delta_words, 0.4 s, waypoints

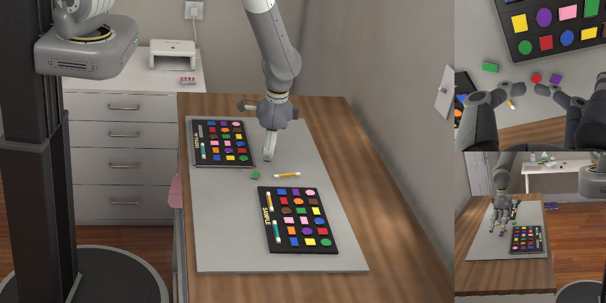R 187 852 1431, 1 100 9, 15 -9 99, 13, tips 0 -19 158, 30 124 157, 0 17 160, -30 125 157. Base. Camera 899, 4 52 86, 100 -8 0

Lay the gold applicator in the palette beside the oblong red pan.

R right 52 down 9 near 62 ccw 24 open 1t500500499i500500499m500501500r500501500 B500500500
